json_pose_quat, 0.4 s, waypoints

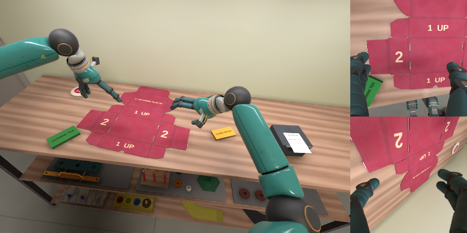R 647 -142 126, 29 65 -70, -8 75 66, 99, tips 0 -59 146, 12 57 147, -12 57 147. L 616 194 152, 25 -8 -97, -2 -100 8, 126, tips 0 75 145, 12 -74 147, -12 -74 147. Base. Camera 169 -205 578, 70 15 -70, 26 -96 6
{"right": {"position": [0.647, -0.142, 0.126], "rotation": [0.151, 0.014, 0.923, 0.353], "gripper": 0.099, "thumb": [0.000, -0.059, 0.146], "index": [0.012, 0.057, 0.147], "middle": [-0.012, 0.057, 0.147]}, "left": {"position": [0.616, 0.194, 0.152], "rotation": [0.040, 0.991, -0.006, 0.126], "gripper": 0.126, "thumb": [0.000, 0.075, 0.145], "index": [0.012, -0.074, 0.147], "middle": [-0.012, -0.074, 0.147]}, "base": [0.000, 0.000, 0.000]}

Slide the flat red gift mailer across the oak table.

{"right": {"position": [0.678, -0.094, 0.093], "rotation": [0.249, -0.050, 0.935, 0.247], "gripper": 0.073, "thumb": [0.000, -0.049, 0.146], "index": [0.012, 0.039, 0.147], "middle": [-0.012, 0.039, 0.147]}, "left": {"position": [0.668, 0.189, 0.106], "rotation": [0.080, 0.966, -0.008, 0.246]}}
